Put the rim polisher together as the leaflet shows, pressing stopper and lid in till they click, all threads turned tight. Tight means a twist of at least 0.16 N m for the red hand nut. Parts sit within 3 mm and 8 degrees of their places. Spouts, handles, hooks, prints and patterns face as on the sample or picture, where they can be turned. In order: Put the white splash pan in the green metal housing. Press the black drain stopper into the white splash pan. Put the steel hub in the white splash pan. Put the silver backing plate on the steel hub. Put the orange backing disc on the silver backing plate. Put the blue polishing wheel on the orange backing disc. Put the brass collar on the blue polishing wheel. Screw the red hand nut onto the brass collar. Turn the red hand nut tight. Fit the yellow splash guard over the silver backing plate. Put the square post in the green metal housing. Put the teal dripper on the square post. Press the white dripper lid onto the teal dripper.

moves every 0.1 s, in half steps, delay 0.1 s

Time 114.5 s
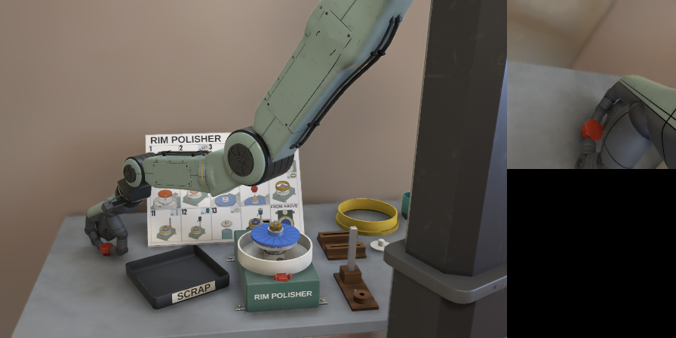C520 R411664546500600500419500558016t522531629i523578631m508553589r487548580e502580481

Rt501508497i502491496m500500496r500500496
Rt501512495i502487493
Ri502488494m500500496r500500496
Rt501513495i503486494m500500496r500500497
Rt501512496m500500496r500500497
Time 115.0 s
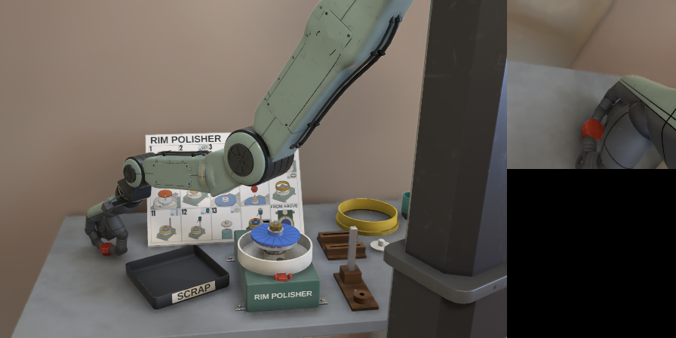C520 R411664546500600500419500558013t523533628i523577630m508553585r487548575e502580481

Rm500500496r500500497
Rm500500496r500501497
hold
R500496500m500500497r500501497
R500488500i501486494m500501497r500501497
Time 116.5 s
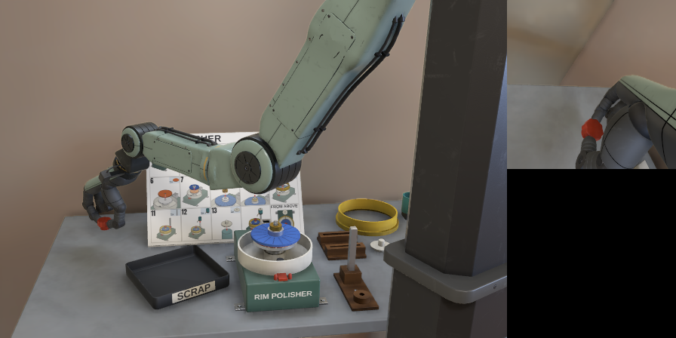C520 R412647547500600500419500558013t523534629i523577631m508554576r487552567e505582479

B489500500
B478500500
R502496494 B466500501
B457500501
B450500502
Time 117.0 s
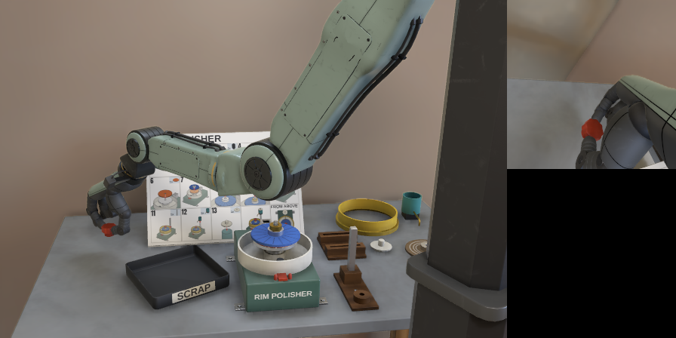C520 R417647537500600500419500558013t523534629i523577631m508554576r487552567e510582471

B446500502
B445500502
B447500501
B451500501
B457500501
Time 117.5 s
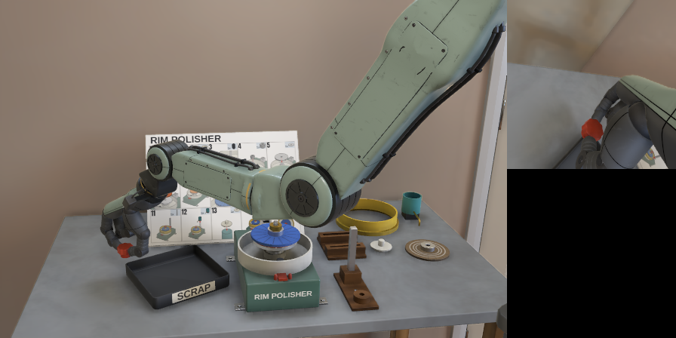C520 R433647511500600500418500558013t523534629i523577631m508554576r487552567e526582446

B466500501
B477500501
B488500500
hold
hold
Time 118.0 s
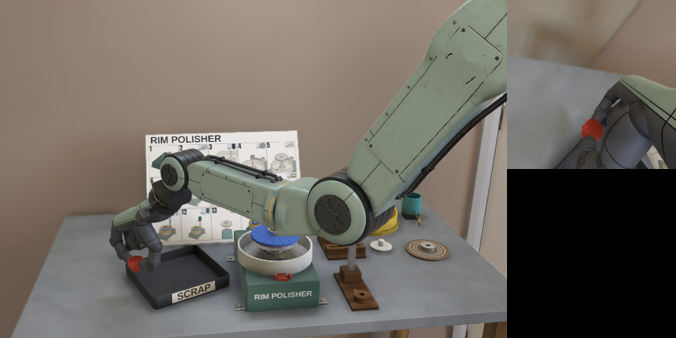C520 R441646499500600501418499557013t523534629i523577631m508554576r487552567e535582432

hold
hold
hold
hold
hold
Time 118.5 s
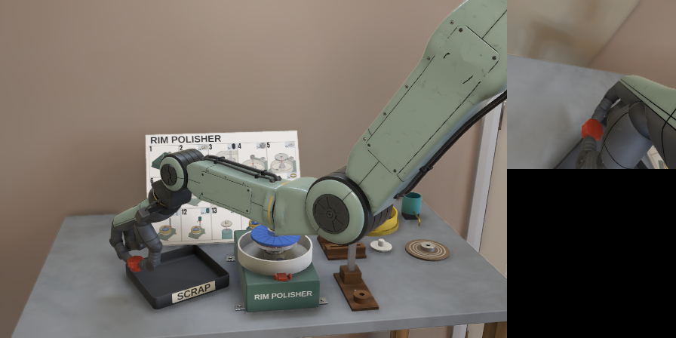C520 R440647499500600500418500558013t523534629i523577631m508554576r487552567e535582432

R504500502
R524490506500494500500
R548480510500486500500
R570472515500480500500
R585466519498476499500
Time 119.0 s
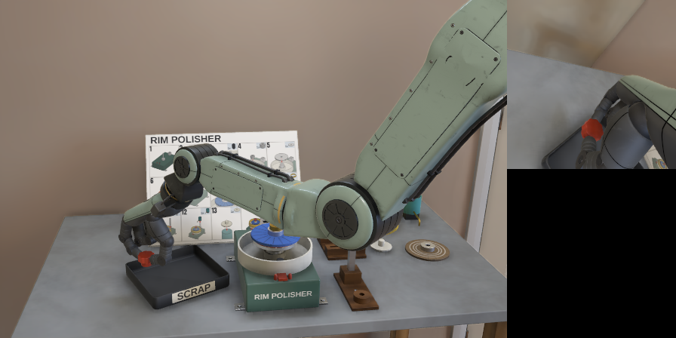C520 R448644501500600501414500552013t523534629i523577631m508554576r487552567e539584432

R589464521498474499500
R589466521498474499500
R591464522498474499500
R592464520498474499500
R591464522498474499500
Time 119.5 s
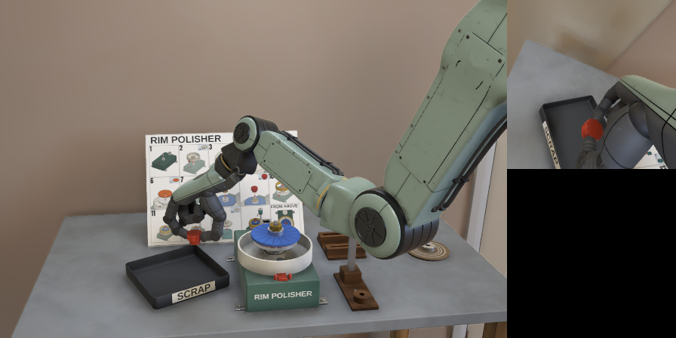C520 R472634507499600501404499529013t523534629i523577631m508554576r487552567e551588433

R591464522499474497500
R591464522499476497500
R591464522498476499500
R593468523498474499500
R588474523499474497500
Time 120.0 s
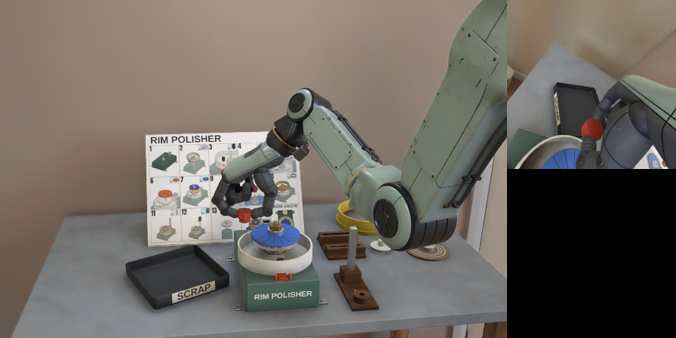C520 R497624513499600501400499506013t523534629i523577631m508554576r487552567e560588438

R569492517497480497500
R545510511497488497500
R522512505t500512495
hold
hold
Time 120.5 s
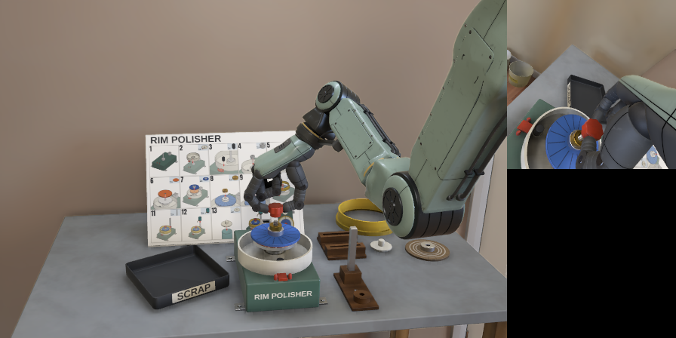C520 R511623516500600500400500493013t523534629i523577631m508554576r487552567e564586443

hold
R501506503
R499514502
R499512502
R500508500
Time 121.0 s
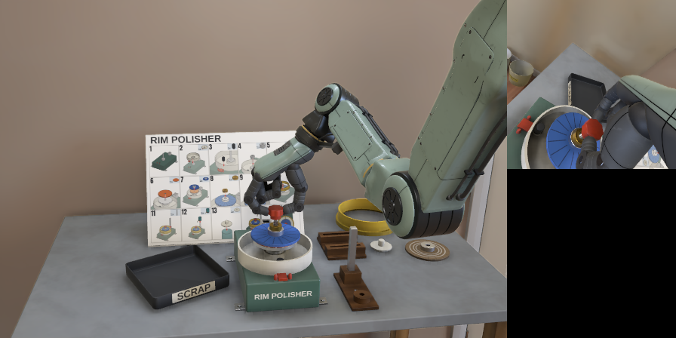C520 R511625516500600500400500493013t522534629i523577631m508554576r487552567e564586443

R500508500
R501508498
R500506500
R499506502
hold
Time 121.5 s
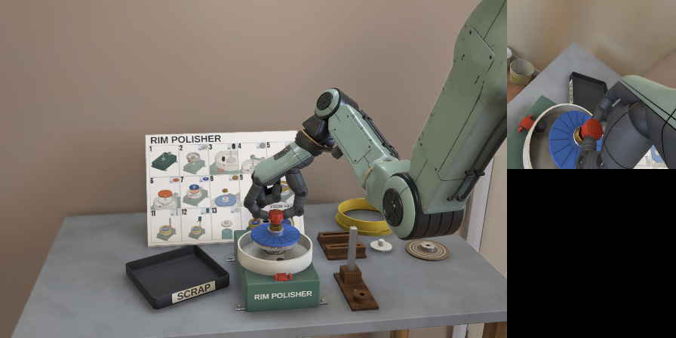C520 R511627516500600500400500493013t523534629i523577631m508554576r487552567e564587443

hold
R501504503500534500500
R502504501500570500500
R502502501502578501500
R502504501502576501500
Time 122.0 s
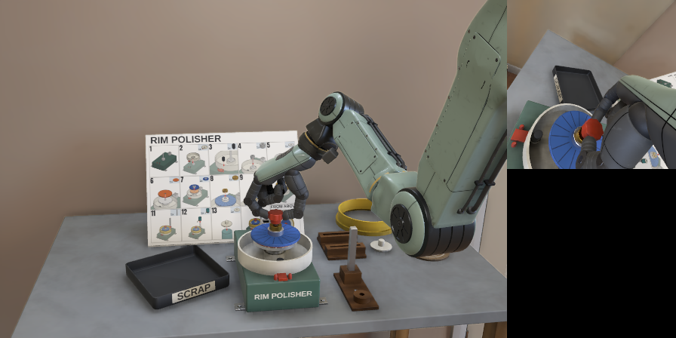C520 R511627516500600500403500526013t523534628i523577630m508554576r487552567e566590436

R502504501500574500500
R502504501500570500500
R502502501501566498500
R503502499501566498500
R501504498500564500500
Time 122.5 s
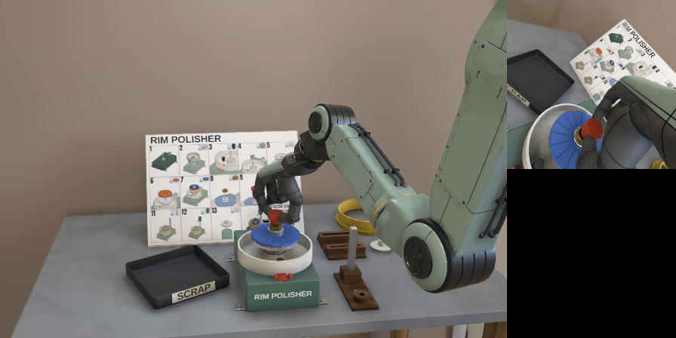C520 R512627516500600500440500580013t522534629i523577630m508554576r487552567e567595421

R501502498500562500500
R503502499501564498500
R501504498501566498500
R501502498501562498500
R500502500500542500500
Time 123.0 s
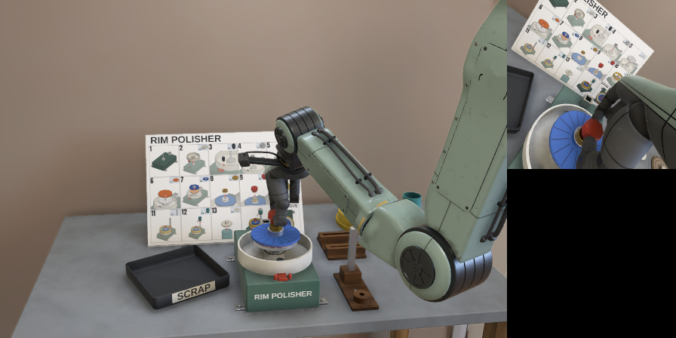C520 R512627515500600500497500600013t522534628i523577630m508554576r487552567e565595417

hold
hold
Rt500510496i502488495
R502500501t500504498i501495498
Rt500499500i500499500
R500498500i500501500
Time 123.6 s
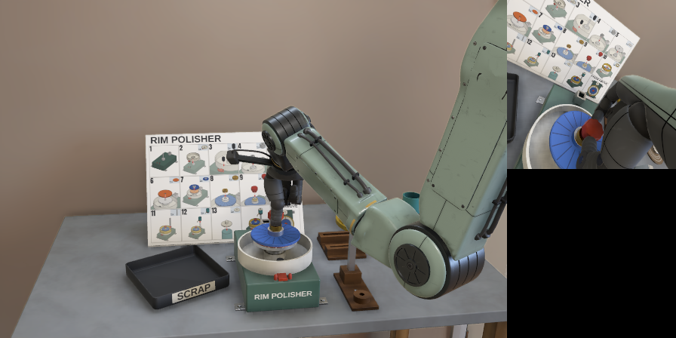C520 R512627515500600500510500600013t522534629i523578631m508554576r487552567e563595418

R500486500t500499500
R500476500t500499499i500500499
R499480502500500500500t500497499i500501499
R500492500t500494500i499506499m500499503r500499502
Rt500492501i499509500m500499507r500498506
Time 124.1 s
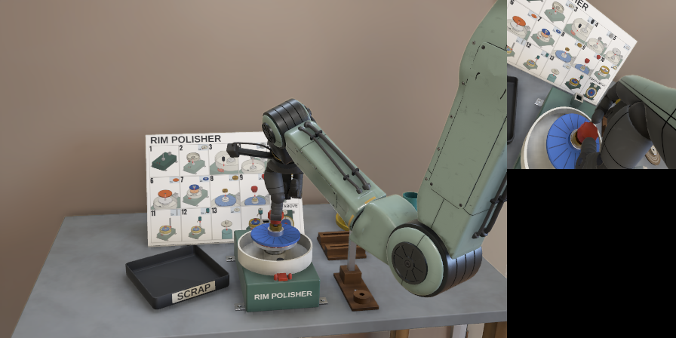C520 R512624515500600500510500600016t522531628i523579630m508554576r487552567e562594419

Rt500495500
Rt500498500m500500506r500499505
Rt512507503i499511505m499500508r500500503
Rt541528502i500531510m498508538r500496516
Rt557552489i505562500m496554564r497519555
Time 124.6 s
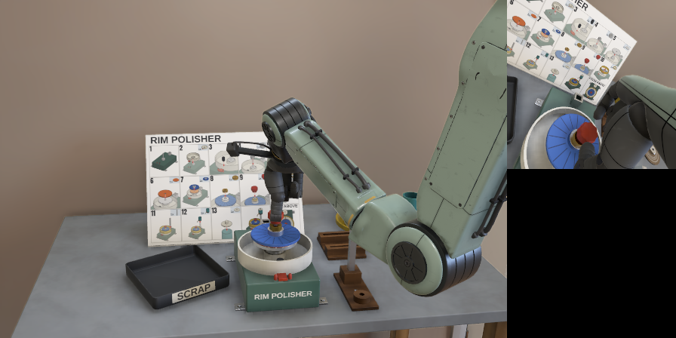C520 R512624515500600500510500600027t524525629i522590631m508553585r487550574e562594419

Rt548570471i509565486m498618540r493576566
Rt514573458i510550477m499621501r491625525
Rt491554465i508520487r493607489
Rt490527478i505507494m501520487
Rt493506497i503497503m501498502r500512489
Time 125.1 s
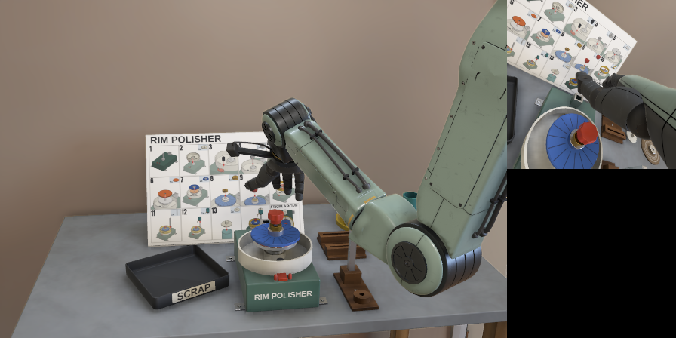C520 R512624515500600500510500600039t581614594i531667620m505676629r478659629e562594419

Rt494491512i503489510m500449525r502475518
Rt487482522i503474520m501390505r506410521
Rt475477522i502470521m501379453r508377478
Rt474481513i501477514m501422428r507404435
Rt479489505
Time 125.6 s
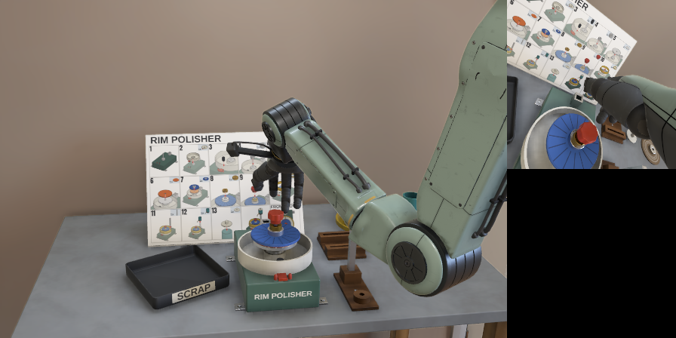C520 R512624515500600500510500600000t562606608i537645638m506572635r483585640e562594419

Rt491495500i500495502
Rt498497502m500500494r501500492
Rt500497502r500501495
R511494496498492499500t500498501
R521486487496482500500
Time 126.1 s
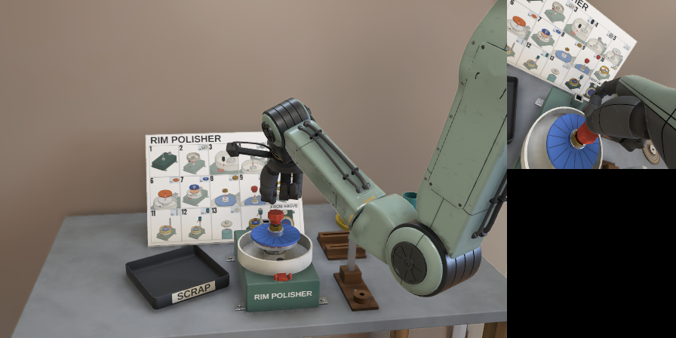C520 R512624515500600500510500600000t542594614i537632645m507548578r487544574e562594419

R531480479493476501500t499500499
R540476474491470500500
R543476471490466498500
R541474472492466499500
R541478472490466498500
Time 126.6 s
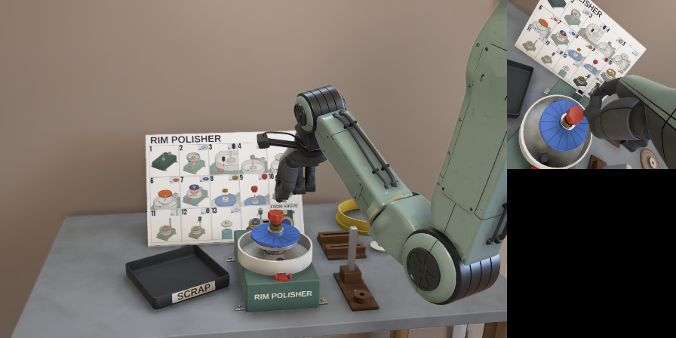C520 R521618509501600494485506599000t541593613i537632645m507548577r486545571e567596415

R541482472491468496500
R531498479493474497500
R519518486494482498500
R509518495
hold
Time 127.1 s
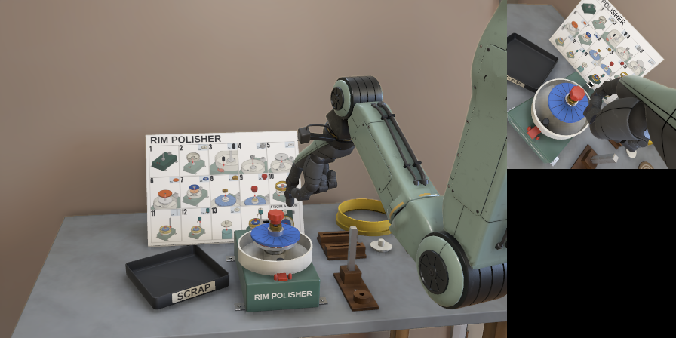C520 R530616502505599488459513591000t541593613i537632645m507548577r486545571e571596413

hold
hold
R498518495
R493534491
R488524486
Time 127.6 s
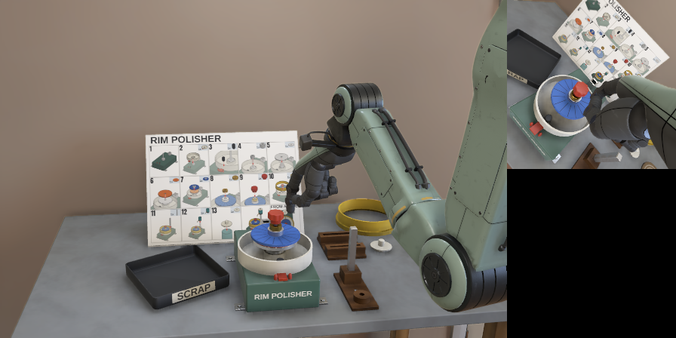C520 R530620501506599488459514590000t541593613i537632645m507548577r486545571e572596412

R486506483
R483500479
R482500477
R476500479499498502500
R472500484i504501500
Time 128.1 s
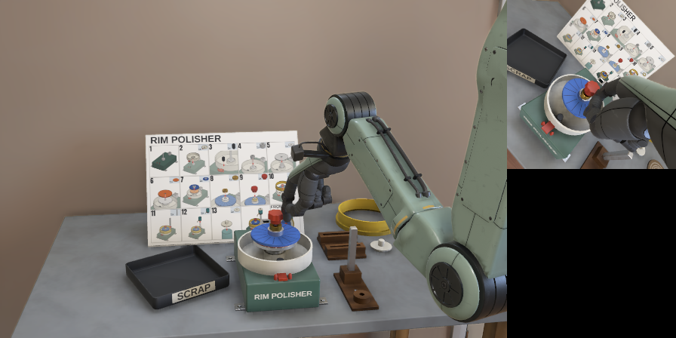C520 R527622497506599488460513591000t541593613i533629646m507548577r486545571e573597407

R471502496i505503499
R474502509i504503499
R479500517i504506498
R485500524
R496500529i500509497
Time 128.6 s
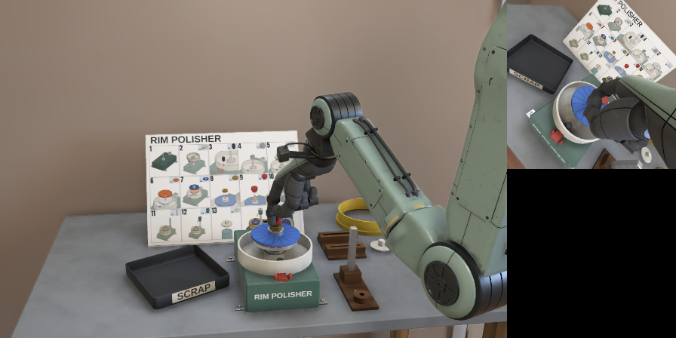C520 R520622496506599488459514590000t541593613i540626647m507548577r486545571e571597409

R507500529i500509497
R519498528i496509497
R528498521i493505498
R532498507i491502500
R533496495i490497502
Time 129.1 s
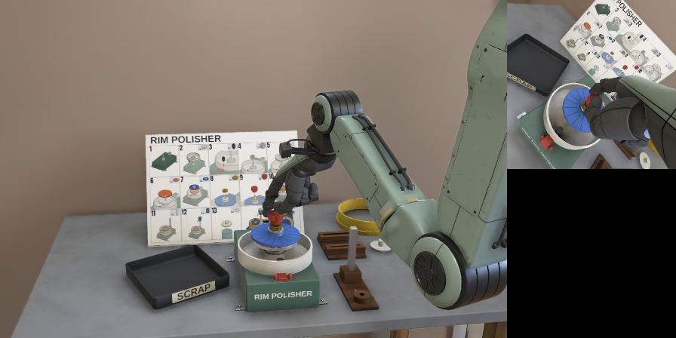C520 R522622502506599487457514589000t541593613i544643639m507548577r486545571e570596413

R528496481i492492505
R518498473i496490506
R504500471i499489506
R492500473i502490504
R481502479i503491503
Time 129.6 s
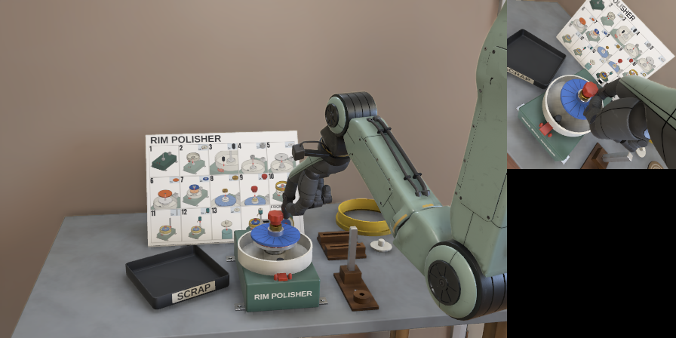C520 R527622498505599488460513591000t541593613i530637644m507548577r486545571e572597408

R474502484498496499500i505494502
R472502494i506497501
R473500506i504499500
R479500517i505500499
R487500525i505502499
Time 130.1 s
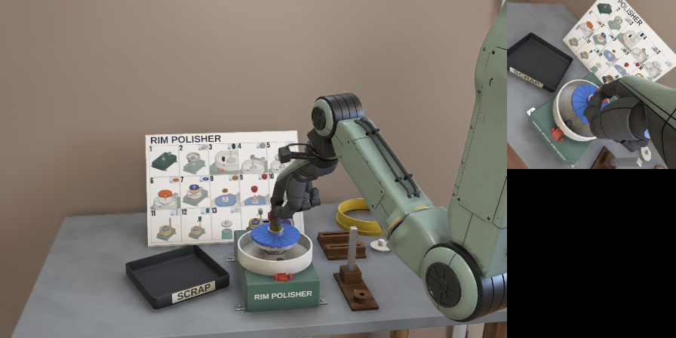C520 R521622495506599488459514590000t541593613i535622648m507548577r486545571e572597408

R497500527
R507500529i501509497
R517500527i501511496
R525500522i498511497
R533498514i494512497
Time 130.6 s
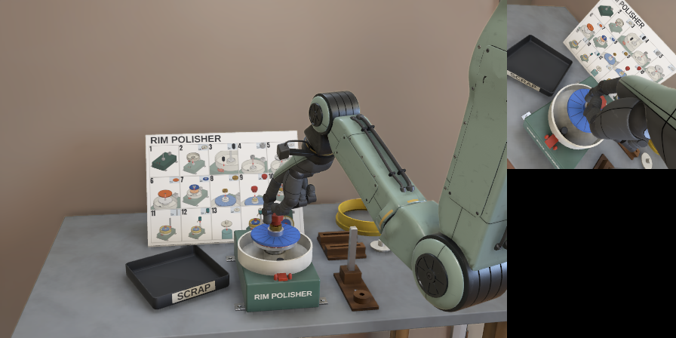C520 R520622500506599487456514589000t541593613i548626645m507548577r486545571e570596413

R537496505i489507499
R537496494i486503500
R533494484i483499503
R522494475i484491507
R509496465i488484510
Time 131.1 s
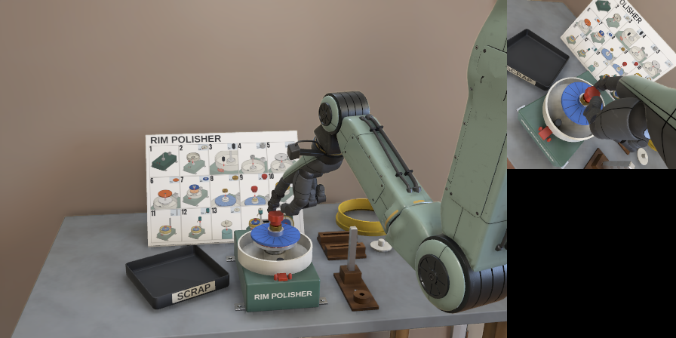C520 R526623501507599487457515589000t541593613i539654633m507548577r486545571e571596411

R490498467i495483509
R473500477i500486507
R466504492i504487505
R466506503i509487505
R472504514i510495502
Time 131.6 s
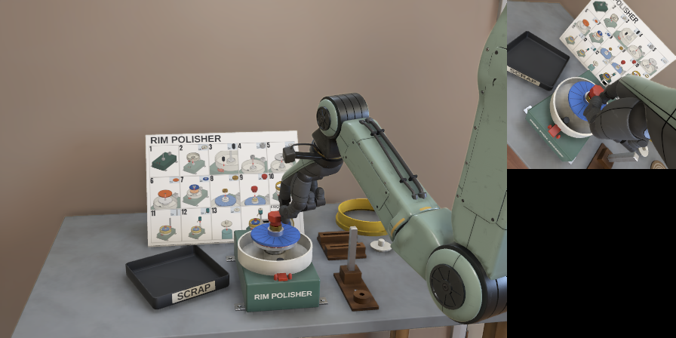C520 R523622495505599488461513591000t541593613i526625647m507548577r486545571e572597407

R483500523i506498501
R498500530i506505499
R508500532i505510498
R516502529i503515496
R524502526i501519495
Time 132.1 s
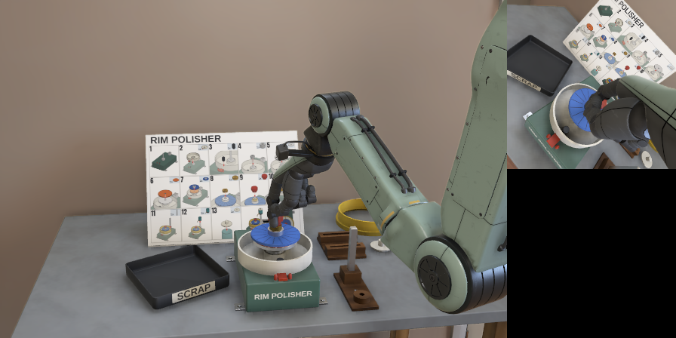C520 R520622499506599487457514589000t541593613i539610651m507548577r486545571e570596412

R530502522i501522494
R532502516i495525493
R527502507i494528492
R516502498i494529491
R502500496i497524492
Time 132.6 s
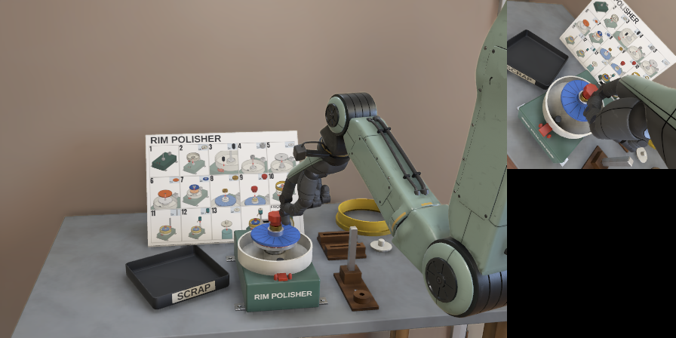C520 R528622500505599488457513589000t541593613i536622648m507548577r486545571e572597410

Ri500519492
R494498499i500512494
R496498500i501509496
Ri503508496
Ri505504498
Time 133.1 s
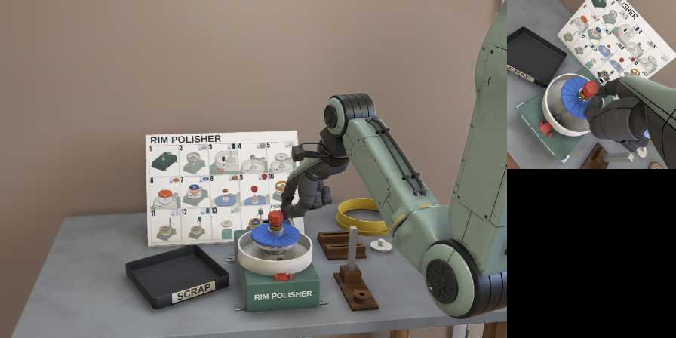C520 R528623499506599487460514590000t541593613i530643640m507548577r486545571e572597409

R494498493i506501500
R492498483i506499501
R485498478i507496502
R476498479i509496502
R469500486i512494502
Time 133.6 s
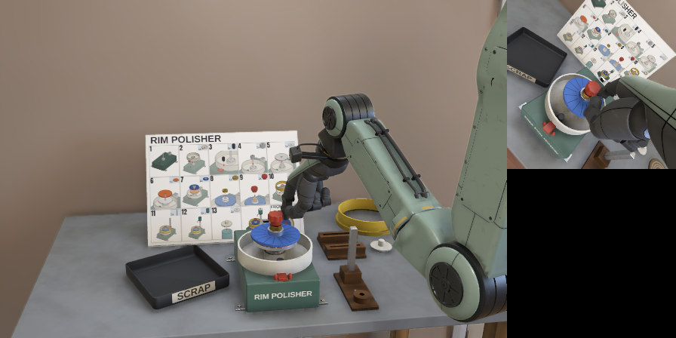C520 R527623497506599487462514591000t541593613i527642641m507548577r486545571e573597407

R462502497i514495502
R461502505i518493503
R462504512i520494502
R467506516i522497501
R474506519i524502499
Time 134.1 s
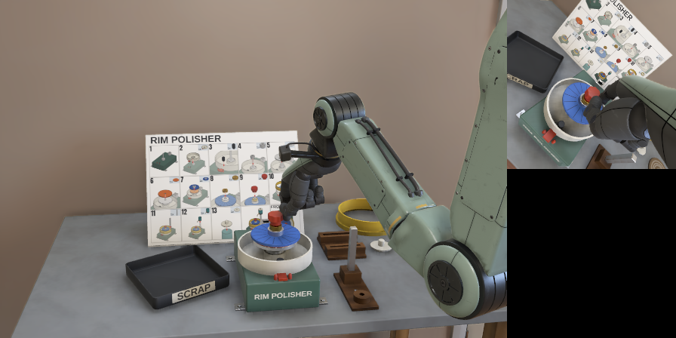C520 R523622499505599489465512593000t541593613i523625647m507548577r486545571e571597409

R483508519i525505498
R493510517i525507497
R492510509i524511496
Ri521510496
R479508498i521511495
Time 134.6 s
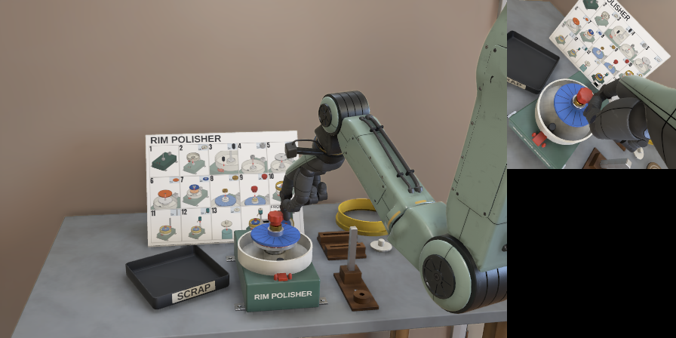C520 R526622503505599489464512592000t541593613i534618649m507548577r486545571e571596412

R477508497i522513494
Ri522515493
R475508502i521516492
R473506512i521518491
R471494516i520518490
